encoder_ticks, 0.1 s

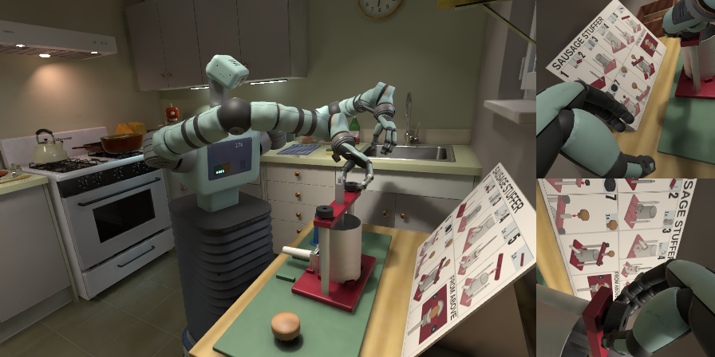R joints 124 10 -97 63 103 -112 82, 583 45 219, 19 -72 -67, 97 25 0, 27, tips 10 18 105, 18 57 105, 4 57 105. L joints 80 92 -54 98 141 -75 28, 509 301 261, -15 -31 -94, -91 42 0, 39, tips 13 -13 104, 18 -65 106, 4 -65 105. Torso joints 225. Base. Camera 976 -551 448, -74 61 -28, 65 76 -6
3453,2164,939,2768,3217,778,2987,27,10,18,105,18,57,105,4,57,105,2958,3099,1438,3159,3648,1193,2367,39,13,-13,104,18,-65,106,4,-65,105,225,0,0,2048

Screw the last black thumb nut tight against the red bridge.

3455,2147,936,2738,3238,759,2995,12,16,35,101,17,49,103,4,55,104,2957,3100,1438,3160,3649,1194,2366,40,13,-13,104,18,-66,106,4,-66,105,226,0,0,2048
